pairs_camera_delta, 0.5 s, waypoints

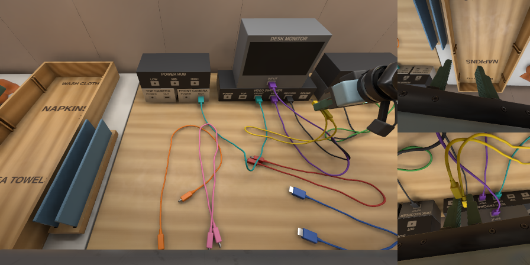R 336 -72 463, -9 14 99, -98 15 -11, 12. L -389 -83 304, 7 38 92, -96 -21 15, 45. Base. Head 0 53. Camera 428, 0 -60 -80

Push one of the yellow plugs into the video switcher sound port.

R: position x=+29 y=-9 z=+74 rotation rx=+0.0 ry=+6.9 rz=+8.4 grip=-12 | L: position x=+0 y=+0 z=+0 | base forward=+0 left=+0 turn_left=+0.0 | head pan=+0.0 tilt=-0.1
